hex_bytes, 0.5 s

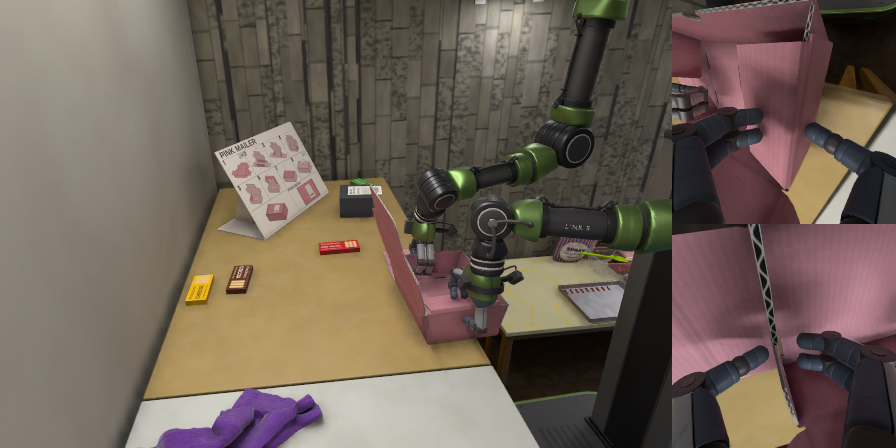R 184 615 983, -11 97 -22, 10 -21 -97, 27, tips 0 -24 131, 12 21 131, -12 20 130. L 241 579 777, -13 88 46, 10 47 -87, 41, tips 0 30 130, 12 -28 131, -12 -29 131. Base. Camera 643, -2 43 90, 100 4 0

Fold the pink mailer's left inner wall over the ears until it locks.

A557EE73D7F488F7CBCC5800800800800800800800800800800800800800800800AFD8008008008008017F2800800800800800800
